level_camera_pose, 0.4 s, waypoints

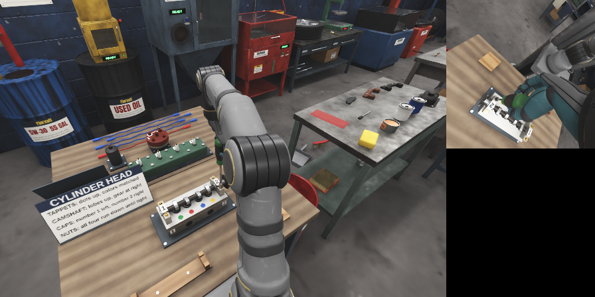R -8 444 521, -18 93 33, 44 38 -82, 28, tips 13 19 104, 20 58 105, 5 61 105. Base. Camera 754, 0 65 76, 100 0 0
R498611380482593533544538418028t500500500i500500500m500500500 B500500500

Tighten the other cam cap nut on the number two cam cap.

R498611380469593522575538445032t500498500i500503500m500502500
